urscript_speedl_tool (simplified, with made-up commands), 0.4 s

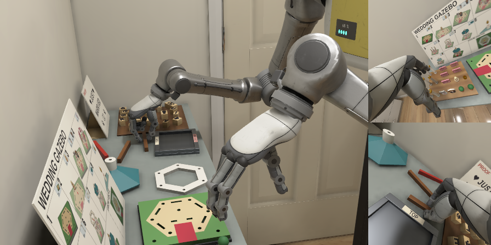R -159 577 1230, 0 100 0, -99 0 -17, 5, tips 16 35 134, 17 66 135, 6 47 80, -11 44 71. L 85 379 574, 0 100 0, 91 0 41, 104, tips 9 10 133, 25 -112 135, 6 -113 135, -11 -113 131. Base. Camera 596, -2 39 92, 100 5 0

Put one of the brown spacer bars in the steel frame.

right: speedl(in_tool([0.000, 0.000, 0.000, 0.00, 0.00, 0.00]), a=5)
right: rq_move(254)
right: set_thumb([-0.001, 0.004, 0.000])
right: set_index([0.001, -0.009, 0.001])
right: set_middle([0.000, 0.000, 0.000])
right: set_ring([0.000, 0.000, 0.000])
left: speedl(in_tool([0.000, 0.000, 0.000, 0.00, 0.00, 0.00]), a=5)
left: rq_move(0)
left: set_thumb([0.000, 0.000, 0.000])
left: set_index([0.000, 0.000, 0.000])
left: set_middle([0.000, 0.000, 0.000])
left: set_ring([0.000, 0.000, 0.000])
set_base([0.000, 0.000, 0.000])
